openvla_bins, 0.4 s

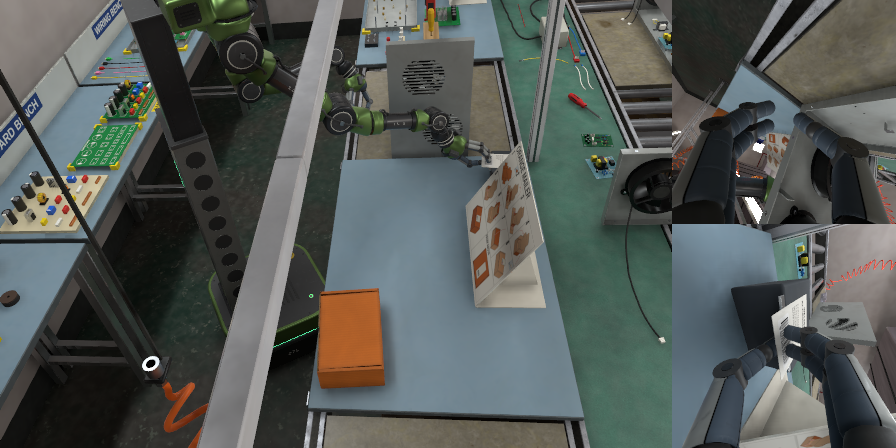R 510 -219 1984, 93 36 9, 31 -63 -71, 0, tips 0 -7 145, 12 8 147, -12 8 146. L 96 -423 2219, 19 98 -3, 87 -15 46, 20, tips 0 19 145, 12 -18 146, -12 -18 146. Base. Camera 1342, -11 -72 -69

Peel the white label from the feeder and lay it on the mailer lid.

128 127 128 128 128 128 0 128 128 128 128 128 128 128 128 128 128 128 128 128 128 128 40 128 128 128 128 128 128 128 128 128 128 128 128
